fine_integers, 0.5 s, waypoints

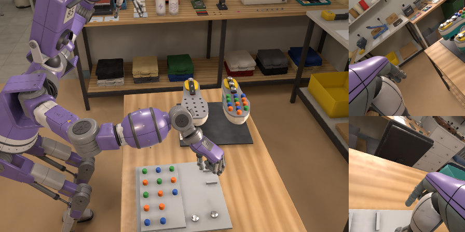R 678 -455 107, -1 0 -100, 87 -50 -1, 28, tips 15 17 124, 15 77 126, 7 43 74, -10 40 66. L 421 330 358, 0 0 -100, -100 0 0, 96, tips 15 12 123, 21 -106 124, 4 -106 125, -13 -107 122. Base. Camera 494 -1205 911, 7 79 -60, 100 -10 -1
67772,-45481,10703,-27126,-15678,78,2775,1470,1728,12426,1528,7668,12567,657,4339,7428,-985,4042,6614,42141,33030,35804,22214,-22211,14,9600,1506,1202,12308,2107,-10568,12423,399,-10623,12529,-1252,-10688,12155,0,0,0

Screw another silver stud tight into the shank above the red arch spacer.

67717,-56583,5943,-27893,-14519,19,2825,1492,1699,12381,1539,7704,12535,658,4340,7439,-986,4057,6603,42148,33041,35800,22213,-22207,6,9600,1506,1202,12308,2107,-10568,12423,399,-10623,12529,-1252,-10688,12155,2,-9,-5
